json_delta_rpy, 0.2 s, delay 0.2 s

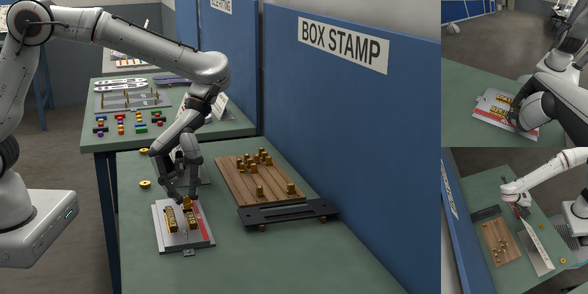R 561 -41 71, 27 -31 -91, -93 -32 -17, 2, tips 21 50 177, 23 83 178, 9 63 95, -14 59 84, -31 58 76. Base. Camera 810 -1025 563, -15 92 -35, 99 15 -4

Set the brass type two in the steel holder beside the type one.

{"arm": {"position": {"x": 1.0, "y": -0.2, "z": -9.7}, "rotation": {"roll": 0.0, "pitch": 0.0, "yaw": 0.9}, "grip": 0.00}}
